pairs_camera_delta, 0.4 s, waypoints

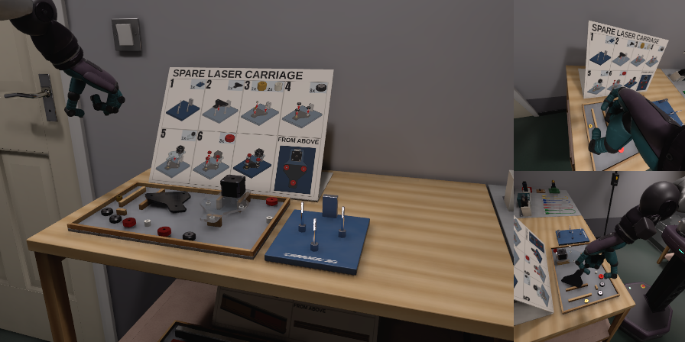R -336 -110 924, -21 86 47, 82 -11 56, 23, tips 16 20 108, 17 73 107, 6 44 72, -10 40 65, -21 39 58. Camera 388, -2 -94 -33

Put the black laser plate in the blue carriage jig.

position x=+152 y=+96 z=-14 rotation rx=+6.6 ry=+5.1 rz=+9.6 grip=+6 thumb thumb_x=+0 thumb_y=-4 thumb_z=+0 index index_x=+0 index_y=+4 index_z=+0 middle middle_x=+0 middle_y=+0 middle_z=+2 ring ring_x=+0 ring_y=+0 ring_z=+2 little little_x=+0 little_y=+0 little_z=+1
